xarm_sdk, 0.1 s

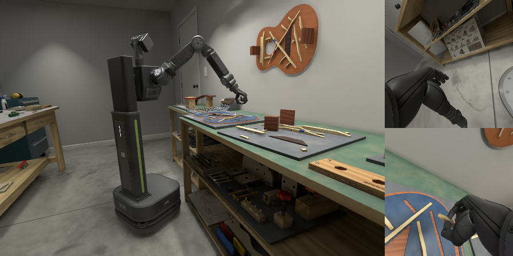R 392 -630 890, -1 -1 -100, 47 -88 0, 0, tips 15 30 90, 16 46 91, 5 37 55, -8 34 49, -18 34 45. L 128 288 436, 6 5 -100, -98 -21 -7, 81, tips 13 10 103, 18 -89 104, 3 -90 105, -11 -90 102, -24 -88 86. Base. Camera -842 -1207 1035, 75 62 -22, 63 -77 -5
right.set_servo_cartesian([391.5, -629.8, 890.1, 179.8, 0.7, 28.3])
right.set_gripper_position(0)
right.move_thumb(15.0, 30.1, 89.9)
right.move_index(16.0, 46.1, 91.3)
right.move_middle(5.4, 37.4, 54.6)
right.move_ring(-8.2, 34.4, 49.2)
right.move_little(-18.0, 34.0, 44.6)
left.set_servo_cartesian([128.1, 288.5, 435.8, -176.2, 1.9, -78.0])
left.set_gripper_position(850)
left.move_thumb(12.7, 10.4, 103.3)
left.move_index(17.7, -89.1, 104.2)
left.move_middle(3.4, -89.6, 105.2)
left.move_ring(-10.5, -90.1, 102.1)
left.move_little(-23.7, -87.9, 85.7)
base.move(0.0, 0.0, 0.0)

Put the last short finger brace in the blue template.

right.set_servo_cartesian([428.1, -621.1, 893.3, 179.5, 0.1, 23.8])
right.set_gripper_position(5)
right.move_thumb(14.8, 33.7, 88.5)
right.move_index(16.5, 42.6, 89.4)
right.move_middle(5.4, 37.5, 54.7)
right.move_ring(-8.2, 34.5, 48.9)
right.move_little(-17.6, 34.0, 44.7)
left.set_servo_cartesian([128.1, 288.3, 435.8, -176.1, 2.0, -78.0])
base.move(-0.1, -0.2, 0.0)
